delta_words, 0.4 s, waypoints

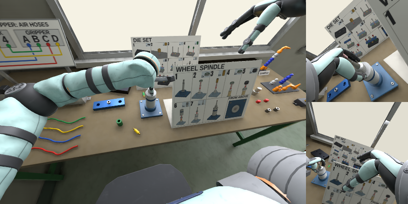R 219 106 299, -47 88 0, -1 0 100, 81, tips 13 -10 103, 18 89 104, 3 90 105. L 2 335 336, 16 99 3, 20 0 -98, 39, tips 13 -14 105, 20 -65 106, 6 -65 105. Base. Head -15 44. Camera 492, 3 79 62, 100 -4 0

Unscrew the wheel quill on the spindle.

R right 0t500500500i500500500 L up 2 tipnear 1 cw 8 tipleft 10 close 7t500497499i500503499m500502500 B500500500 E500500
